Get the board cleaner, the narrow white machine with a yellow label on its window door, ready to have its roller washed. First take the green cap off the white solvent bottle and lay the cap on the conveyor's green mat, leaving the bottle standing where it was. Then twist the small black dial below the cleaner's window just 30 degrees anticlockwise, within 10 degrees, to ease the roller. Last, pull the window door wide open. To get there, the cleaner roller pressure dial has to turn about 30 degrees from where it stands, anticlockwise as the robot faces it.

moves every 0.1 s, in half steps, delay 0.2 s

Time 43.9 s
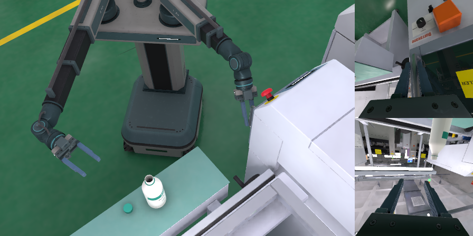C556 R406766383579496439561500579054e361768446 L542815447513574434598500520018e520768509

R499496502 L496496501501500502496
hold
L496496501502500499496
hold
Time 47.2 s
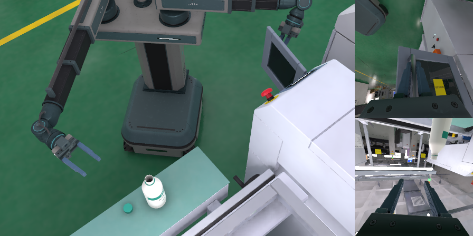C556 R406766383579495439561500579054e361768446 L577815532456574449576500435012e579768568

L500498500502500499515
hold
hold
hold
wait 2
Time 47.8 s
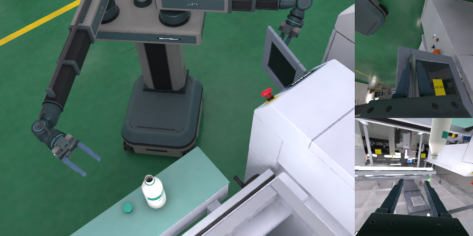C556 R406766383579495439561500579054e361768446 L577815531456574449576500435023e579768568

L505496511
L520496526
L532498541501500498533
L536504546503500497500
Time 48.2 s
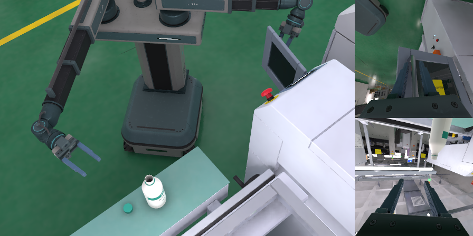C556 R406766383579495439561500579054e361768446 L578815533456574449576501435027e580768568

L533510545507500494500
L533516543512500490500
L533522545515500488500
L535524544517500485500
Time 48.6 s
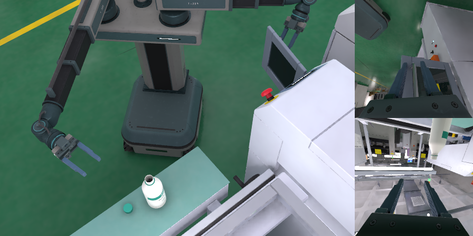C556 R406766383579495439561500579054e361768446 L585817541459577451576500435041e586768574

L529518538513500488500
L514508521
L502500508503500497500
L498498501
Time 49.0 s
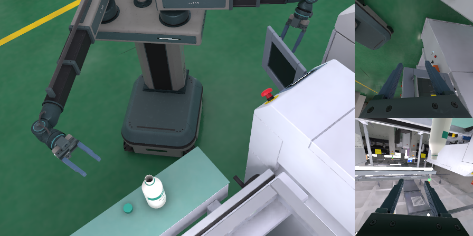C556 R406766383579495439561500579054e361768446 L592821549465584459576500435060e588768577

hold
hold
hold
hold
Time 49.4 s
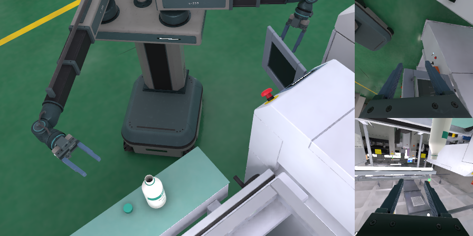C556 R406766383579495439561500579054e361768446 L592822549466585460576500436060e588768577

hold
hold
hold
hold
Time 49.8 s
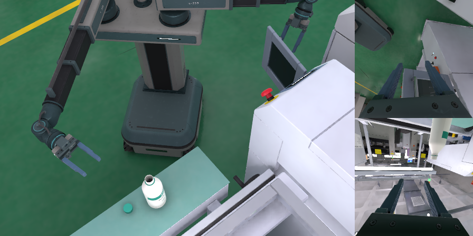C556 R406766383579495439561500579054e361768446 L592822549466585460576500436060e588768577

hold
hold
hold
hold
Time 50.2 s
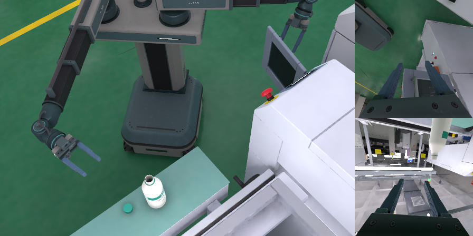C556 R406766383579495439561500579054e361768446 L592822549466585460576500436060e588768577

done
